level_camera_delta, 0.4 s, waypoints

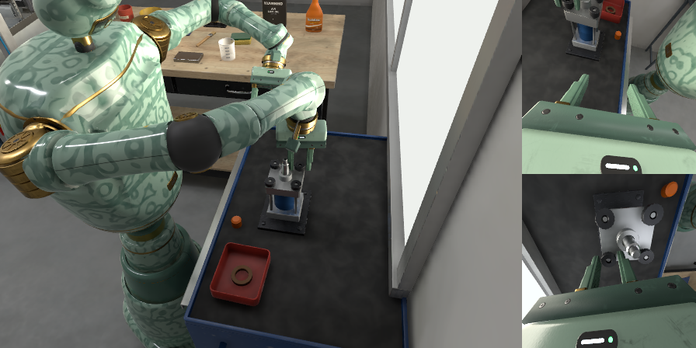R 62 651 675, -1 100 0, -100 -1 6, 30. L -16 643 887, -18 64 -75, -97 -1 22, 70. Base. Camera 795, -4 71 70, 100 5 0

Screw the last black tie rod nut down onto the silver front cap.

R500500500501386500500 L500500500 B500500500
